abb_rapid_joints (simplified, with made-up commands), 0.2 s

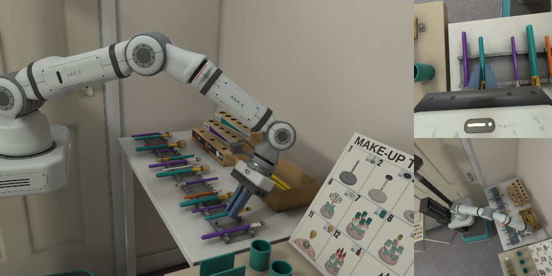R joints 28 65 59 -19 83 -28, 567 -350 45, -53 -8 -84, -13 99 -2, 8. Torso joints 467. Camera 259 -1057 522, 29 89 -35, 95 -30 4
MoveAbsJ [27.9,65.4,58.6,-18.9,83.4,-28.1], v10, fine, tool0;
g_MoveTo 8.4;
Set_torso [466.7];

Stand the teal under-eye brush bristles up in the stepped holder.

MoveAbsJ [25.9,58.3,66.1,-17.6,78.4,-26.7], v300, fine, tool0;
g_MoveTo 0.0;
